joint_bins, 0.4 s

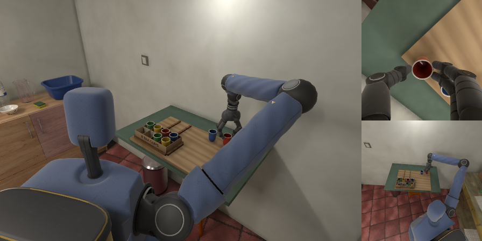R joints 137 40 -139 96 -72 32 28, 788 -395 98, 0 0 -100, -31 95 0, 46, tips 0 -35 177, 15 34 178, -15 34 178. Torso joints 522. Camera -330 -344 803, 85 19 -49, 23 -97 2

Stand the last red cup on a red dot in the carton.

131 127 129 126 124 132 125 50 128 134 126 128 123 127 128 124 127 128
